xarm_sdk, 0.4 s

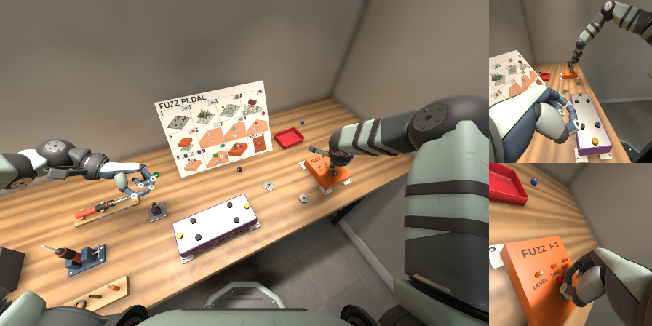R 573 -347 59, -1 -1 -100, 71 -71 0, 0, tips 14 33 90, 16 42 91, 5 37 57, -9 35 51. L 356 242 232, -56 -51 -66, -66 75 -1, 0, tips 14 -33 90, 16 -43 91, 6 -37 57, -8 -35 51. Base. Head 0 52. Camera 130 1 646, 62 0 -79, 0 -100 0
right.set_servo_cartesian([572.7, -346.5, 59.3, 179.9, 0.6, 45.1])
right.set_gripper_position(0)
right.move_thumb(14.1, 32.8, 89.9)
right.move_index(16.1, 42.1, 91.0)
right.move_middle(5.3, 36.7, 57.5)
right.move_ring(-8.7, 34.7, 51.1)
left.set_servo_cartesian([356.4, 242.2, 231.6, -178.8, -48.8, -139.3])
left.set_gripper_position(0)
left.move_thumb(14.1, -33.4, 89.9)
left.move_index(16.3, -42.7, 91.3)
left.move_middle(5.5, -37.3, 56.7)
left.move_ring(-8.3, -34.8, 50.6)
base.move(0.0, 0.0, 0.0)
head.move(0.0, 51.5)

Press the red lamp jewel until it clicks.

right.set_servo_cartesian([572.7, -348.0, 52.8, 179.9, 0.6, 45.0])
right.move_thumb(14.3, 34.4, 89.1)
right.move_index(16.3, 40.1, 89.8)
right.move_middle(5.2, 36.6, 57.9)
right.move_ring(-8.7, 33.9, 51.8)
left.set_servo_cartesian([356.4, 242.1, 231.6, -178.7, -48.8, -139.4])
left.move_thumb(15.3, -36.1, 88.8)
left.move_index(16.5, -41.2, 90.4)
left.move_middle(5.5, -37.3, 56.8)
left.move_ring(-8.3, -34.7, 50.7)
base.move(0.1, -0.1, 0.0)
head.move(-0.1, 51.5)
